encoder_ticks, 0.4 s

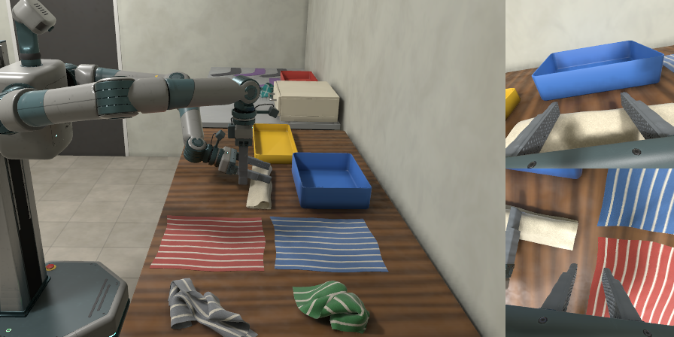R joints 107 31 -109 61 -73 88 28, 759 -309 128, 0 0 -100, -1 -100 0, 45. L joints 90 1 -117 81 -165 72 112, 841 -75 47, 95 -1 -30, -1 -100 -1, 109. Torso joints 576. Base. Camera 754 -1606 676, 2 93 -37, 100 -2 2
3262,2402,808,2742,1219,3048,2364,45,3068,2061,722,2964,171,2865,3326,109,576,0,0,2048

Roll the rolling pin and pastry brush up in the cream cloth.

3262,2400,808,2740,1219,3048,2363,45,3059,2061,727,2939,175,2840,3328,109,575,0,0,2048
